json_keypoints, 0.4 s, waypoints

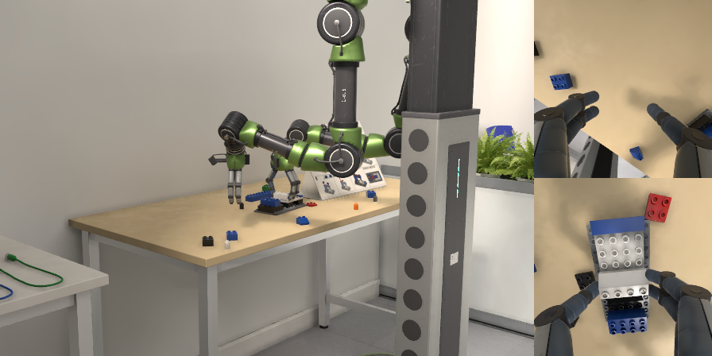R 493 0 832, -2 -1 -100, -99 -12 2, 57, tips 0 -37 145, 12 38 146, -12 37 147. L 412 311 883, 0 0 -100, 64 -76 0, 66, tips 0 42 146, 12 -41 147, -12 -41 147. Base. Camera -1076 1775 1310, 67 -72 -17, -73 -68 0
{"right": {"points": [495.2, 0.5, 952.2, 530.9, 4.4, 831.4, 454.5, -5.1, 833.0], "thumb": [0.0, -36.6, 144.6], "index": [11.5, 37.6, 146.4], "middle": [-11.5, 37.5, 146.6]}, "left": {"points": [412.0, 310.8, 1002.9, 439.7, 278.0, 882.9, 384.5, 343.5, 882.8], "thumb": [0.0, 42.1, 145.6], "index": [11.5, -40.6, 146.8], "middle": [-11.5, -40.7, 146.7]}, "base": [0.0, 0.0, 0.000]}

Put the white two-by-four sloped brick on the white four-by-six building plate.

{"right": {"points": [499.2, -3.4, 934.5, 523.1, 2.3, 813.0, 461.6, -5.5, 816.4], "thumb": [0.0, -6.7, 135.6], "index": [11.5, 11.6, 140.5], "middle": [-11.5, 10.5, 139.7]}, "left": {"points": [411.7, 310.8, 1003.1, 439.3, 277.9, 883.1, 384.0, 343.6, 883.1], "thumb": [0.0, 42.4, 145.7], "index": [11.5, -40.5, 146.5], "middle": [-11.5, -40.6, 146.4]}, "base": [-0.1, 0.0, 0.000]}
